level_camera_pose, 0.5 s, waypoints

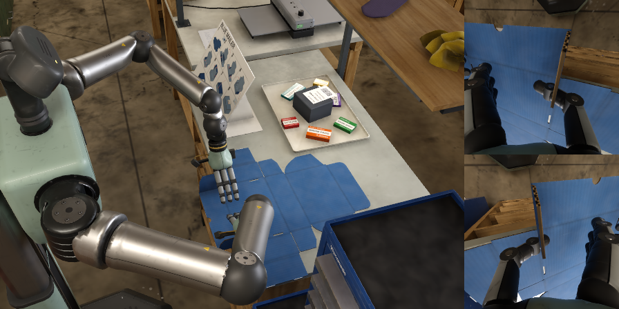R 26 1197 796, -10 94 33, -26 -35 90, 63, tips 0 4 137, 23 84 142, 0 84 142, -23 84 142. L -38 1195 1010, 10 94 -34, -28 35 90, 63, tips 0 -4 137, 23 -84 142, 0 -85 141, -23 -84 141. Base. Camera 1225, 0 72 70, 100 1 0
R507799449490594533474465590063t500500500i500500500m500500500r500500500 L491799502510594466472535590063t500500500i500500500m500500500r500500500 B500500500

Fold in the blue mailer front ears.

R504799444486594532461465585063 L480799495514594468460535585062t500498500i500499499m500499500
